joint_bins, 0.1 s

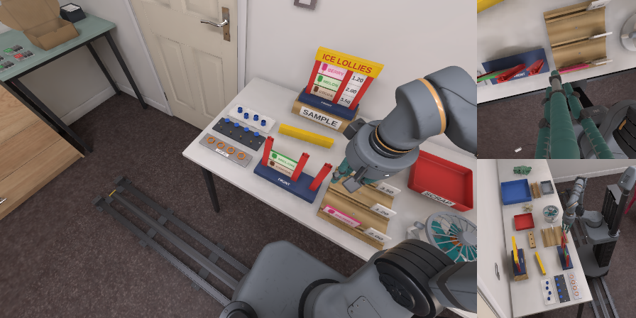R joints 27 -86 -14 118 -33 84 6, 353 98 199, 16 0 -99, 50 -86 9, 30. Torso joints 649. Base. Camera -1 206 670, 46 29 -84, 54 -84 0

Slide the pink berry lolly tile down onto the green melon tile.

133 124 120 152 132 104 141 59 128 128 128 128
